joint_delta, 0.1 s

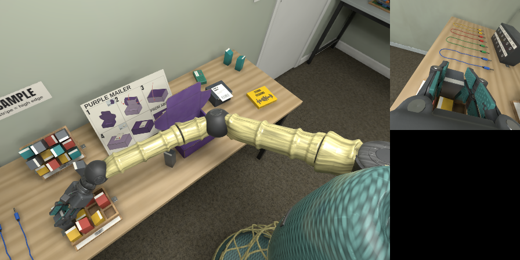R joints 70 1 96 68 84 34 -17, 831 410 145, 20 79 -57, 97 -26 -2, 39. Torso joints 743. Base. Camera 332 303 1053, 31 -47 -83, -80 -60 4

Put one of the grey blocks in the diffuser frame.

R497500503500497502500491 B500500500
